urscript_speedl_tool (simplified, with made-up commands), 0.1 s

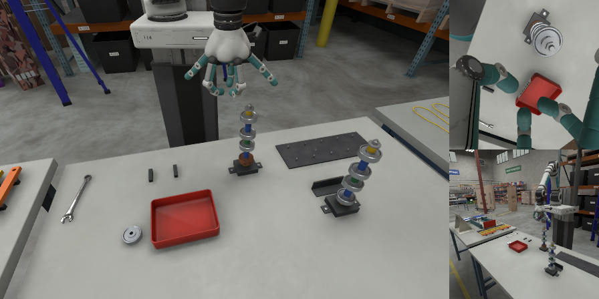R 4 285 538, -1 100 0, -17 0 -99, 32, tips 0 -24 133, 113 -37 129, 14 19 133, -14 19 132, -113 -37 129. Base. Camera 575, -1 67 74, 100 1 0

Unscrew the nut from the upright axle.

speedl(in_tool([0.136, -0.060, -0.017, 0.01, 0.01, 1.10]), a=5)
rq_move(203)
set_thumb([0.000, 0.000, 0.000])
set_index([0.000, 0.000, 0.000])
set_middle([0.000, 0.000, 0.000])
set_ring([0.000, 0.000, 0.000])
set_little([0.000, 0.000, 0.000])
set_base([0.000, 0.000, 0.00])
